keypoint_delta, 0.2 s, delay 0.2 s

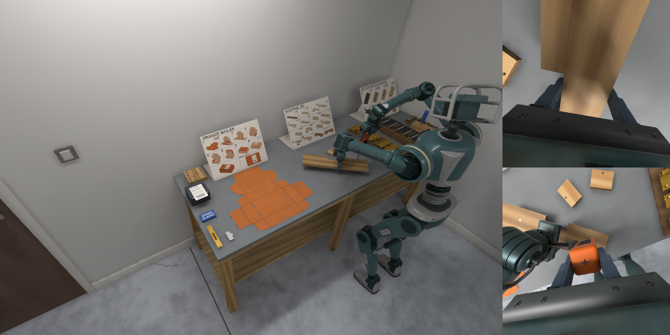R 672 927 1354, -6 97 22, 94 -1 33, 42. L 552 1141 1355, 0 100 1, -18 1 -98, 76. Base. Camera 1193, -1 65 76, 100 2 0

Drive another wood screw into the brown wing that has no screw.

R500513502510501502491501495 L500503500502499509498499490 B500500500
